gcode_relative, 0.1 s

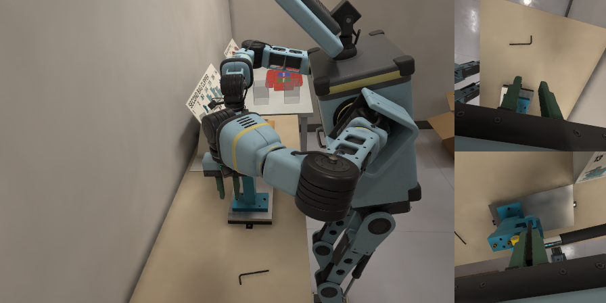R 386 2 266, 0 0 -100, 0 -100 0, 8. L 366 342 291, 0 0 -100, 100 0 0, 30. Base. Camera 208 1034 851, 18 -84 -52, -98 -15 -11

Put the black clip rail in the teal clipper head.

T1 G91 G1 X-0.4 Y0.1 Z-4.3 A0.0 B0.0 C0.0 S0.3
